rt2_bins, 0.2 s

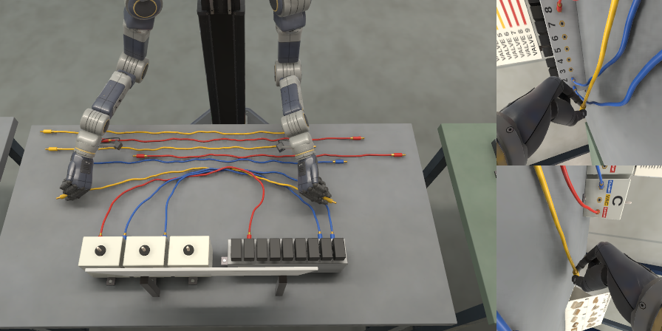R 543 -457 37, 32 -72 -61, 92 38 3, 1, tips 14 35 125, 16 59 126, 7 44 67, -10 41 60, -22 41 54. L 570 316 58, 39 73 -56, -89 46 -3, 1, tips 15 -36 125, 16 -58 126, 6 -45 64, -10 -42 57, -22 -42 52. Base. Camera 1076 81 1202, -47 1 -88, 1 100 0

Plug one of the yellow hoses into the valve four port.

0 141 146 130 127 127 156 255 128 128 128 128 128 128 128 128 128 128 128 128 128 128 128 147 127 132 131 125 101 255 127 129 128 128 128 128 128 128 128 129 127 127 128 128 128 128 128 128
